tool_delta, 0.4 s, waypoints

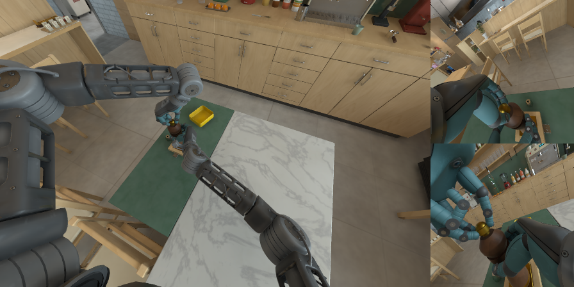R -180 546 389, -77 46 43, 49 1 87, 46, tips 15 15 124, 21 77 125, 4 76 125, -12 73 121. L -182 466 389, 1 100 2, 100 -1 9, 17, tips 15 -30 124, 24 -62 126, 6 -62 125, -10 -43 55. Base. Head 25 59. Camera 677, 0 86 51, 100 0 0

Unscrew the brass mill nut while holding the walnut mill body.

R500499500500500500485t500516497i500490499m499495499r500497499 L499499499501500498486t500497499i500501499m500501499r500501501 B500500500
